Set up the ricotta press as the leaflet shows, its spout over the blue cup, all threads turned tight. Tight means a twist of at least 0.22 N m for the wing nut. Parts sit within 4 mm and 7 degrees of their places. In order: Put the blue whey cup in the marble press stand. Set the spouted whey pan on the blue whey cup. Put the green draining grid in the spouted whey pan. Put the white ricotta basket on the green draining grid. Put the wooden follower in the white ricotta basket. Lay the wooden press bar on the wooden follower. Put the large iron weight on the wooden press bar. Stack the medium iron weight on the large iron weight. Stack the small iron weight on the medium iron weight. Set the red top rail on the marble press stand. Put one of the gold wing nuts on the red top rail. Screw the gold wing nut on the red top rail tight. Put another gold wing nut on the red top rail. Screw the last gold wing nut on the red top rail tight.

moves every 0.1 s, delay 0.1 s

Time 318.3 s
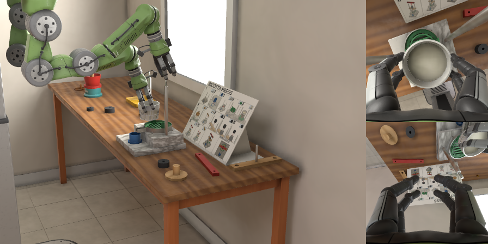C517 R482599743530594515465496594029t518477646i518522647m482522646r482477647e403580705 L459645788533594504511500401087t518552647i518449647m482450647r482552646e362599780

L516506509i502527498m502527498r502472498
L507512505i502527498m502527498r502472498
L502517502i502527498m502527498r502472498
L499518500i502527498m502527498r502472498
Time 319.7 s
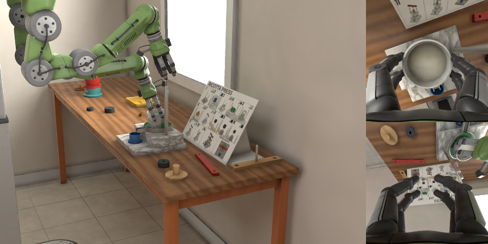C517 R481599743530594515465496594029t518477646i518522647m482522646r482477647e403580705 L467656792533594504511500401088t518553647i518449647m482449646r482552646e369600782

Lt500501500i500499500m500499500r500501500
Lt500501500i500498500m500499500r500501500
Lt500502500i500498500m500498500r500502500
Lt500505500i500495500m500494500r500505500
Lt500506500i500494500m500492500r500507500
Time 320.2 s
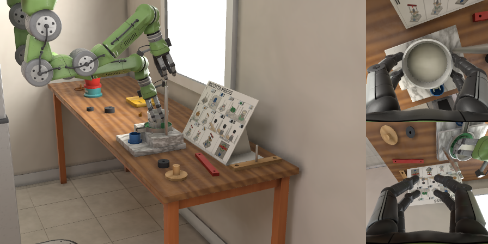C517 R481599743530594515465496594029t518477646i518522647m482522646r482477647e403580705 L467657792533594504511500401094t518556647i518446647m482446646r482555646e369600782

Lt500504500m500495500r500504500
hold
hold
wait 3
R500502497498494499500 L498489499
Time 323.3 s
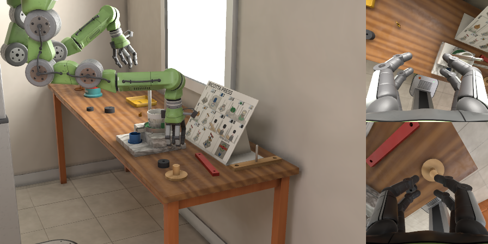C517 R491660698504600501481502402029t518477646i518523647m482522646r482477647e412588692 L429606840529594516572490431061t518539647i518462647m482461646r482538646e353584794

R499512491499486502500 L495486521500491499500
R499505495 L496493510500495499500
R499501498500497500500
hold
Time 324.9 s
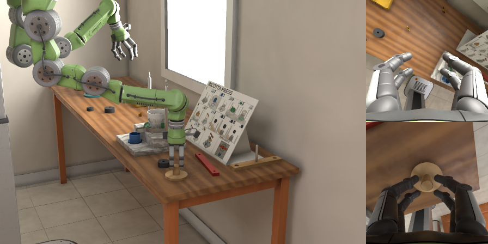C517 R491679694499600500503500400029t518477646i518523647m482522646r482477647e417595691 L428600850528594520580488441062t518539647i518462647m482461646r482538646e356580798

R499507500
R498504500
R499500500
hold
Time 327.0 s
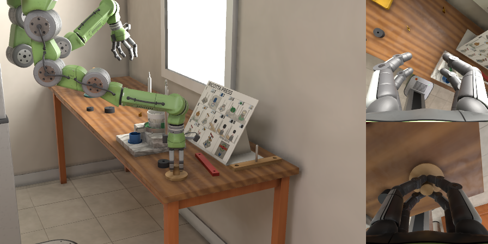C517 R491682694500600500503500400000t519494646i518506646m482506646r482493646e417597691 L428600850528594520580488441062t518539647i518462647m482461646r482538646e356580798

hold
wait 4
R499498500
hold
hold
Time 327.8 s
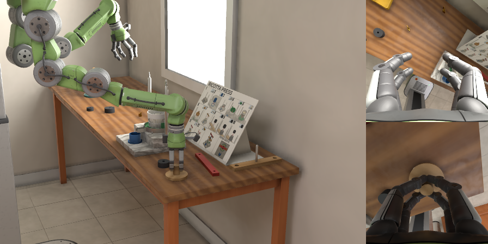C517 R491682694500600500503500400000t519494646i518505646m482505646r482494646e417597691 L428600850528594520580488441062t518539647i518462647m482461646r482538646e356580798

hold
R499490500
R499481501
R497476503500500499500
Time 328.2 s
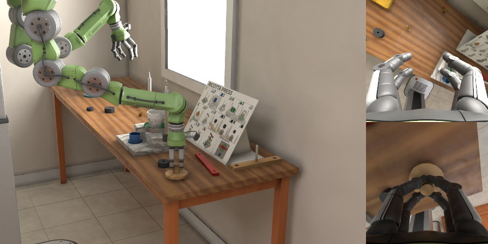C517 R491679694500600500503500400000t519494646i518505646m482505646r482494646e417596691 L428600850528594520580488441062t518539647i518462647m482461646r482538646e356580798

R494476507500500498500
R489477515501500496500
R485479523502500493500
R479481532503500491500e461508505
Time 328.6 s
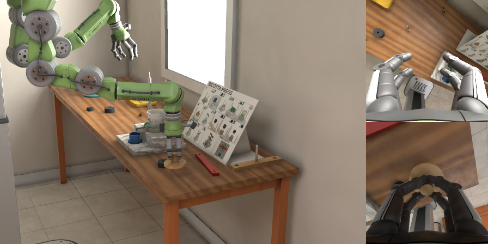C517 R488670699505600501503501400000t519494646i518505646m482505646r482494646e411594692 L428600850528594520580488441062t518539647i518462647m482461646r482538646e356580798

R475481539504500489500e456509505
R473481543505500489500e456507503
R473481544505500490500e461509501 Le501499501
R474482544504500492500e469509500
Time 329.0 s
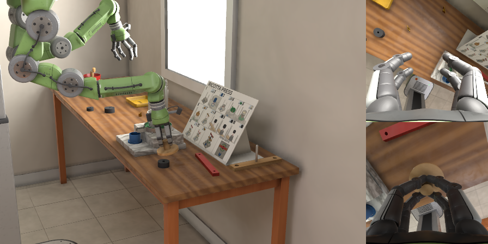C517 R479662715521598506504506400000t519494646i518505646m482505646r482494646e393597694 L428600850528594519580488441062t518539647i518462647m482461646r482538646e356580798

R474482544504500495500e477505500
R474481544505499498500e485501501
R474481544505499500500e492504502 Le501499500
R474481544503499502500e499502505
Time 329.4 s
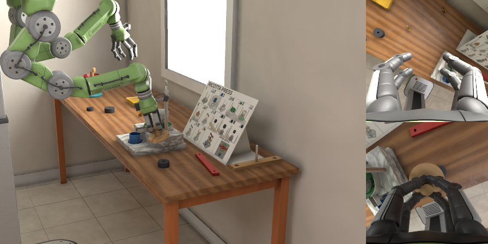C517 R468654733527595512505511401000t519494646i518505646m482505646r482494646e382600694 L428600850528594519580488441062t518539647i518462647m482461646r482538646e356580798

R474481544502500504500e505498509
R475480544500500506500e511494514
R476480544499500507500e516494520
R476480544497500509500e520491526
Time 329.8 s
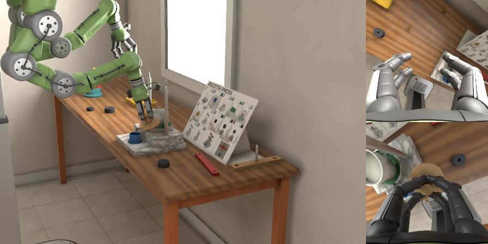C517 R458646752522597513504512401000t519494646i518505646m482505646r482494646e382599697 L428600850528594520580488441062t518539647i518462647m482461646r482538646e356580798

R475480545495499510500
R477480545494499511500
R481483543493500511500
R490488537494500509500
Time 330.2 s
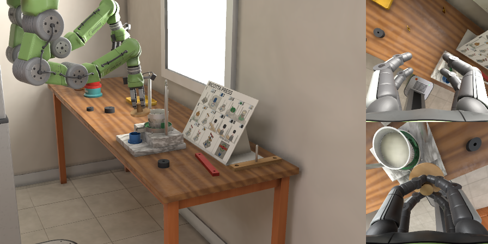C517 R448639770508600505503505400000t519494646i518505646m482505646r482494646e391594709 L428600850528594520580488441062t518539647i518462647m482461646r482538646e356580798

R498494529496500506500
R505499519499500504500
R508501510500500502500
R506501504
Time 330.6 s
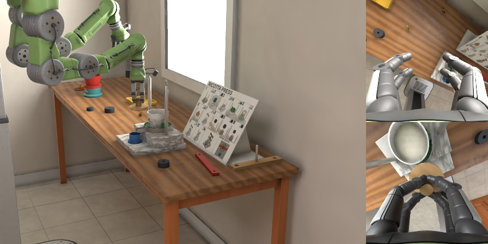C517 R448637782500600499503499400000t519494646i518505646m482505646r482494646e399587722 L428600850528594519580488441062t518539647i518462647m482461646r482538646e356580798

R503500501
R501500499
hold
hold
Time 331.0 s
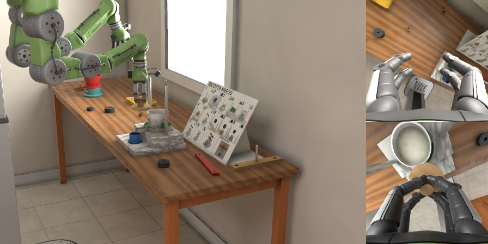C517 R449638783500600499503499400000t519494646i518505646m482505646r482494646e401587724 L428600850528594519580488441062t518539647i518462647m482461646r482538646e356580798

hold
R500499499
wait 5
R499499498
hold
hold
hold
R508500503
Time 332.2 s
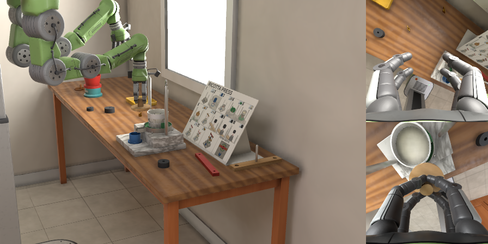C517 R449638782500600500503500400000t519494646i518505646m482505646r482494646e400587723 L428600850528594519580488441062t518539647i518462647m482461646r482538646e356580798

R518502508
R525503512
R528503513501500500500
R529502513501500500500
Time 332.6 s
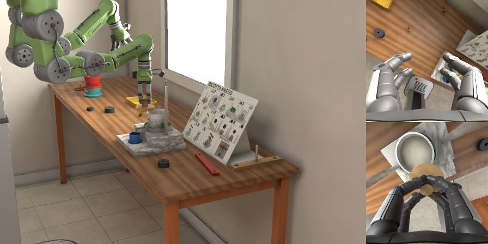C517 R455639785500600499503499400000t519494646i518505646m482505646r482494646e405585728 L428600850528594520580488441062t518539647i518462647m482461646r482538646e356580798

R527502512501500500500
R519504509
R511507505
R505509501
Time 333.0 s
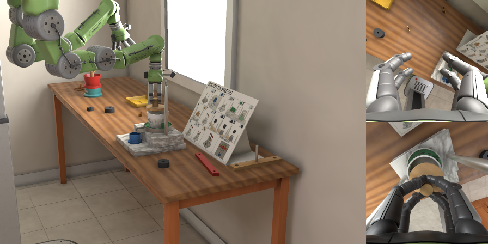C517 R466640791498600499503499400000t519494646i518505646m482505646r482494646e414581734 L428600850528594520580488441062t518539647i518462647m482461646r482538646e356580798

R501510500
R500511499e501503500
R499510499e501502500
R499508499e501502500
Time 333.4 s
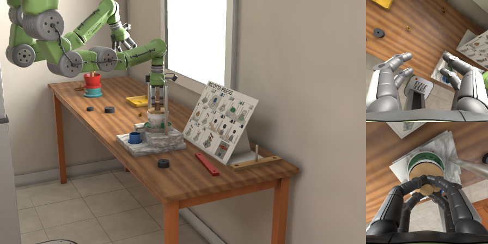C517 R468645792499600500503500400000t519494646i518505646m482505646r482494646e415582735 L428600850528594519580488441062t518539647i518462647m482461646r482538646e356580798

R499507498e501502500
R499506499
R499506499
R499503499
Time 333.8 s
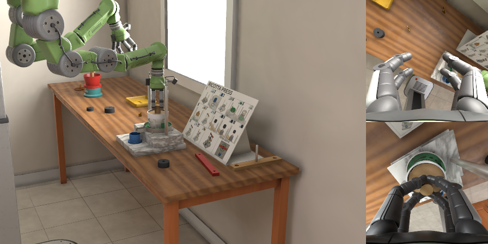C517 R468649792499600500503500400000t519494646i518505646m482505646r482494646e415583735 L428600850528594519580488441062t518539647i518462647m482461646r482538646e356580798

hold
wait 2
R499501498t499509495i500484491m500485491r500517491
Rt499500498i500496496m500496496r500505496
Rt499491501i500509500m500509500r500492500
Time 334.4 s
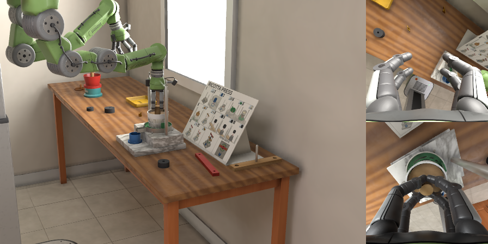C517 R468649792499600500503500400000t519494645i518505646m482505645r482494646e415584735 L428600850528594519580488441062t518539647i518462647m482461646r482538646e356580798

Rt499488501i500514501m500514501r500488501
Rt499487502i500515502m500515502r500486502
Rm500509501
Rt500498500i500503500m500503500r500497500
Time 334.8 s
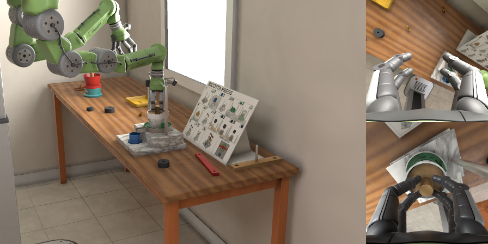C517 R467650792499600500503500400022t518481647i518519646m482518646r482482647e415584735 L428600850528594519580488441062t518539647i518462647m482461646r482538646e356580798

Rt500501500i500499500
Rm500499500r500501500
Rr500501500
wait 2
R499489499
R498479498
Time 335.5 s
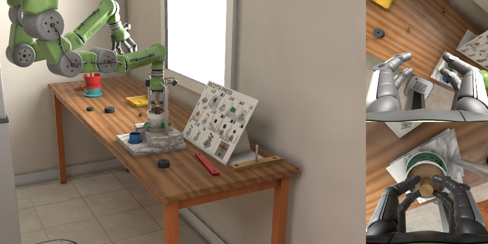C517 R467650792499600500503500400022t518481647i518519647m482519646r482481647e415584735 L428600850528594519580488441062t518539647i518462647m482461646r482538646e356580798

R493477496
R486483492
R475489487
R466494481
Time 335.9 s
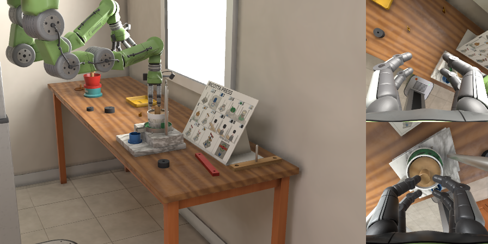C517 R464641790500600500503500400022t518481647i518519647m482519646r482481647e413582733 L428600850528594519580488441062t518539647i518462647m482461646r482538646e356580798

R461498477500501500500
R462499474500503500500t500497500i500503500m500503500r500497500
R472501472501506499500t500491500i500509500m500509500r500492500
R484503471502509497500t500487500i500514500m500514500r500487500
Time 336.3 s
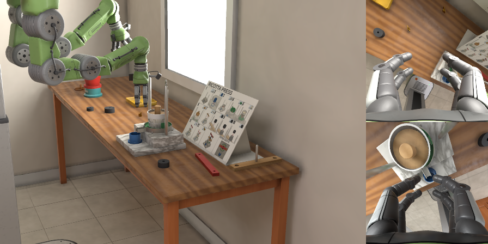C517 R449640780501600502500502400026t518479647i518520647m482521646r482479647e400588723 L427600850528594519580488441062t518539647i518462647m482461646r482538646e356580798

R499506469503512496500t500488500i500513500m500513500r500487500
R508509467504515495500
R514510466505517494500
R516510467506517493500
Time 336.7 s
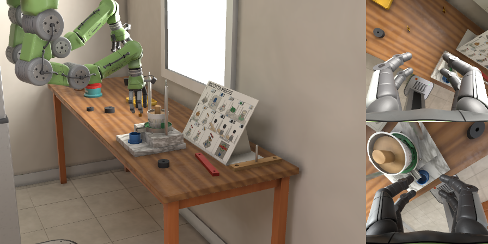C517 R449643768508599507482508402052t518466647i518534647m482534646r482466647e392595711 L428600850528594519580488441062t518539647i518462647m482461646r482538646e356580798

R517510466506517494500
R518509465506518494500
R519507465506518495500
R520505464506518495500
